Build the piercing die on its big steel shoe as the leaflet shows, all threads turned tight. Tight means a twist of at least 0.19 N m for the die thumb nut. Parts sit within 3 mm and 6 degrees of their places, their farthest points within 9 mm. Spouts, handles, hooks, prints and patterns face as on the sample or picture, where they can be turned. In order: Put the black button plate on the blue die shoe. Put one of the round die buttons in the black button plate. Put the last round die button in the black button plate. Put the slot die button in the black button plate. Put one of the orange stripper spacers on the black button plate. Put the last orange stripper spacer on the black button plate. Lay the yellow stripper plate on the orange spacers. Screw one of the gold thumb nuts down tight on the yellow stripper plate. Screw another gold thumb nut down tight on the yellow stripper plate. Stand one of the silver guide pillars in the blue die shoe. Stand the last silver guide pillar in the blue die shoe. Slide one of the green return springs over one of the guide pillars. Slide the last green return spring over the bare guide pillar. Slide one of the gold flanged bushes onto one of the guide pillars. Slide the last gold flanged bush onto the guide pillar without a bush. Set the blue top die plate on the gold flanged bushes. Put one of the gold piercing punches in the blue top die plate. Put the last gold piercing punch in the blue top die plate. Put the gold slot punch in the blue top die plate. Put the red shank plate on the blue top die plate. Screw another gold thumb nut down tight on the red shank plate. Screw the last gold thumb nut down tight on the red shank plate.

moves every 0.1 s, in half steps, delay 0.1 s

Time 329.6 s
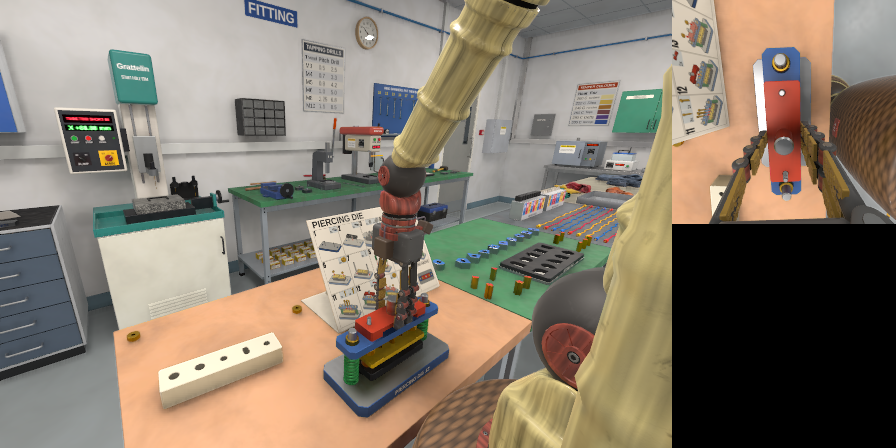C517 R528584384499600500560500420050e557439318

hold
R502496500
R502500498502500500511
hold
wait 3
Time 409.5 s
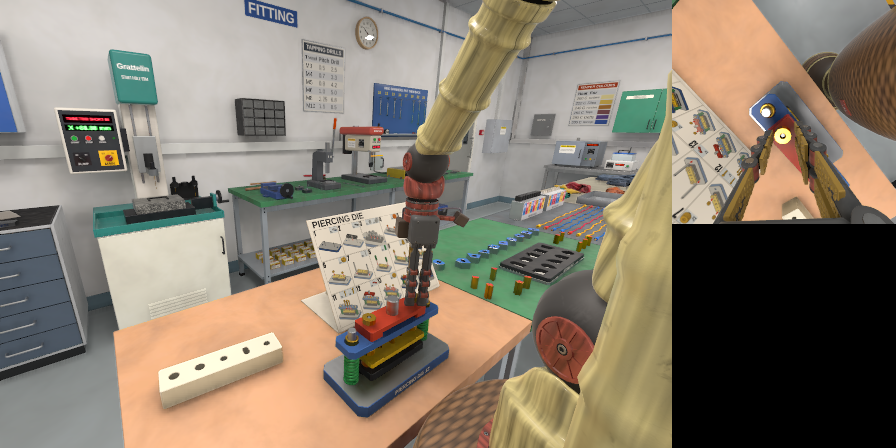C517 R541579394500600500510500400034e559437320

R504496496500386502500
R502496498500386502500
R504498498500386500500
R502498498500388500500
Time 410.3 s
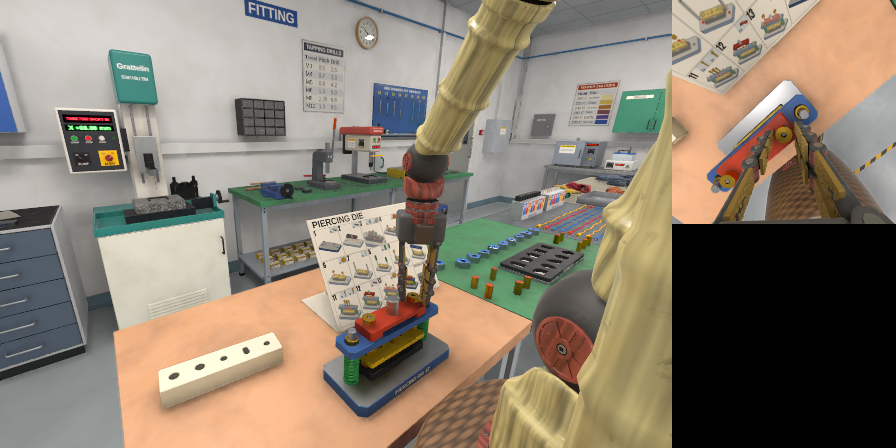C517 R542579393500600499600500499034e559437320

hold
R500498500500502500466
hold
R502498498
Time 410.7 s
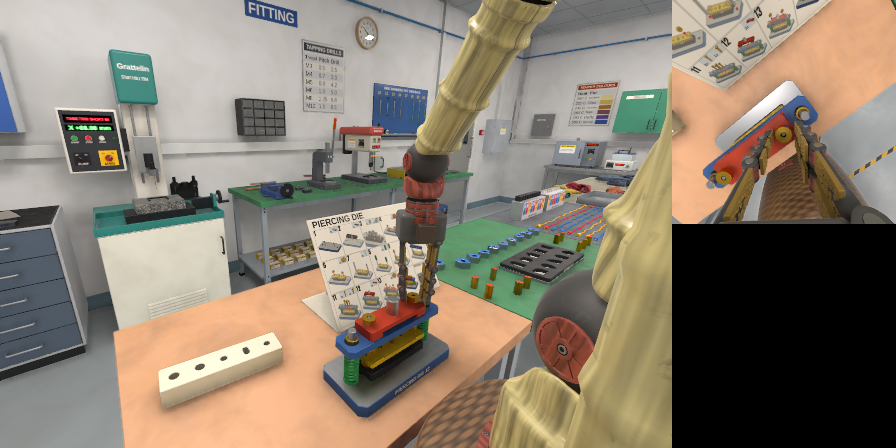C517 R542579394500600499600500502034e559437320

hold
hold
hold
hold
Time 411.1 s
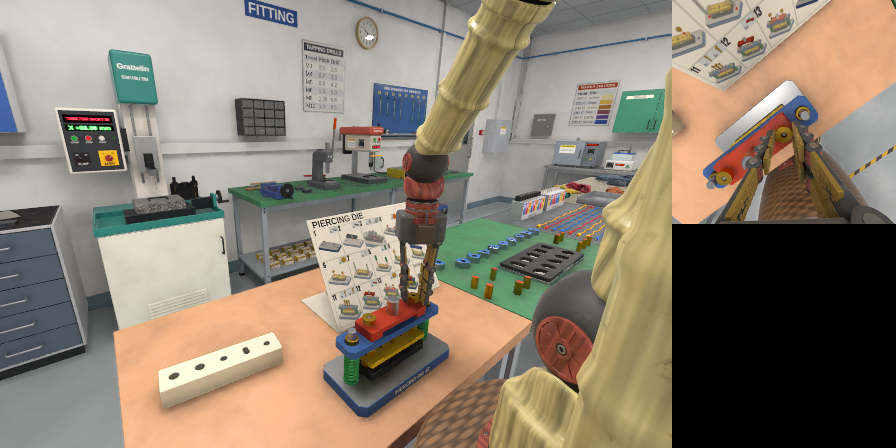C517 R542579393500600499600500501026e559437320

hold
hold
hold
R502496498500526500500
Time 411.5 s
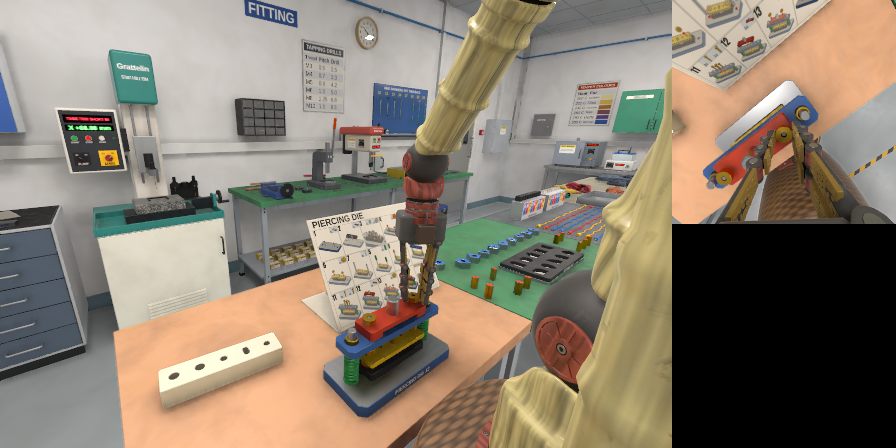C517 R542579393500600499600500501026e559437320

R502498498500558500500
R500498498500586500500
R502496498500604500500
R502496500500612500500
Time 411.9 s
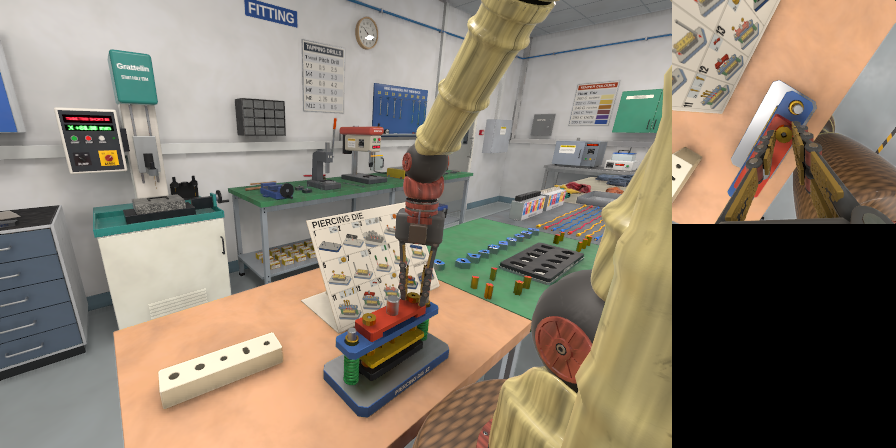C517 R541579394500600499590500457026e559437320

R502498500500614500500
R502498500500614500500
R502498498500614498500
R504498498500614498500
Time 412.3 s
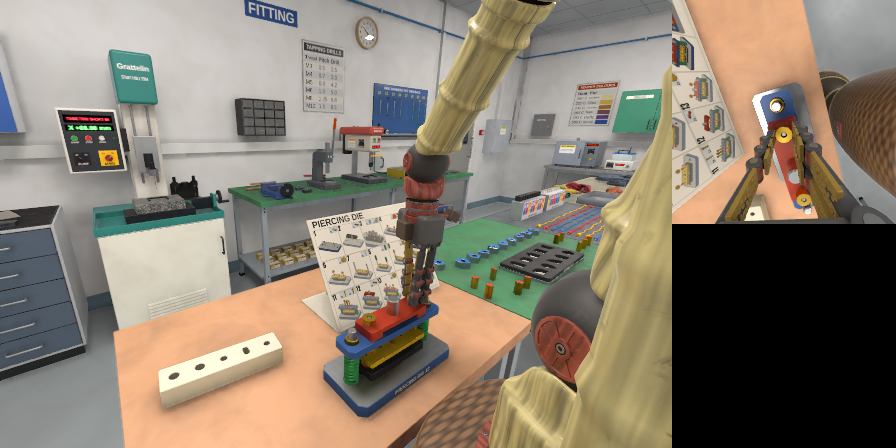C517 R541579394499600499529500404026e559437320

R504498498500614498500
R504498496500614498500
R504498496500614498500
R504498496500616498500
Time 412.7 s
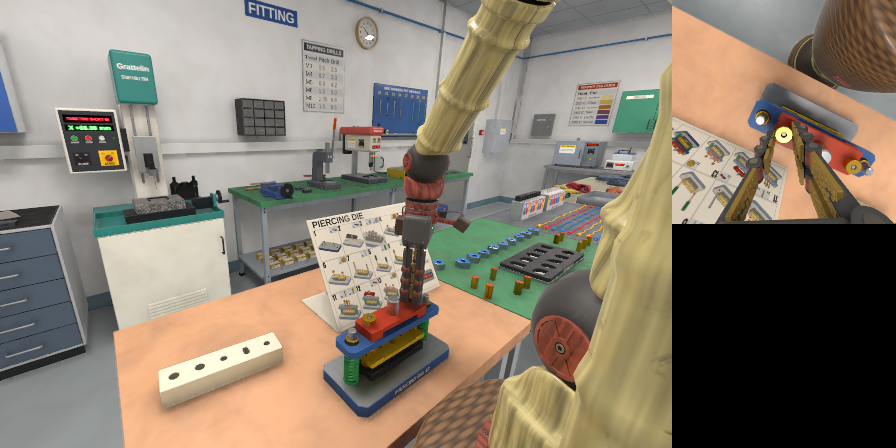C517 R541579395499600500449500414026e559437320

R504498496500616498500
R504498494500614498500
R502498494500614498500
R502498494500614498500
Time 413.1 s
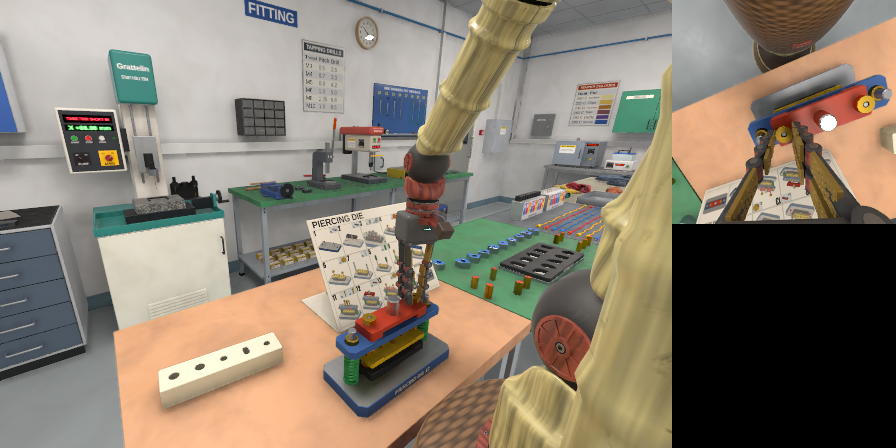C517 R542579395499600501402499480026e559437320

R502498492500614498500
R502498492500614498500
R500498492498614498500
R500498492498614498500
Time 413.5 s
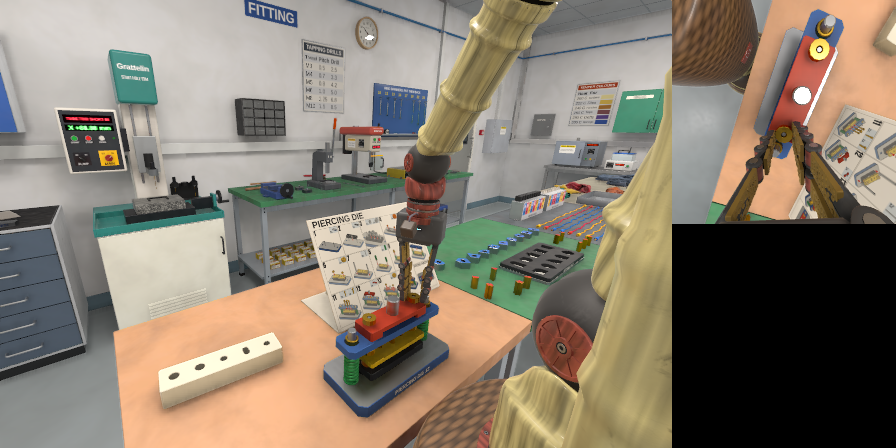C517 R542579395500600501419499558026e559437320

R500498492498614498500
R498498492498614498500
R498498494498614500500
R498498494498614500500
